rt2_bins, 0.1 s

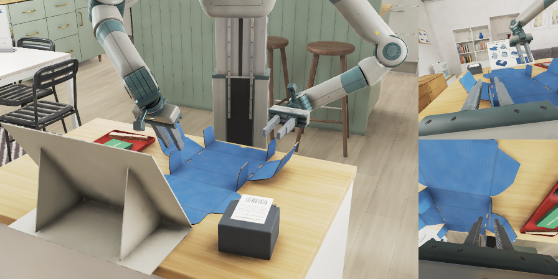R 599 -132 91, -50 18 -85, -34 -94 0, 33. L 473 152 87, 94 -35 -5, -35 -94 0, 36. Base. Camera 1872 182 674, -90 -15 -40, -15 99 -2

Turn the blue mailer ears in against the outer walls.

0 128 128 118 128 128 128 189 129 127 121 128 128 128 184 128 128 128
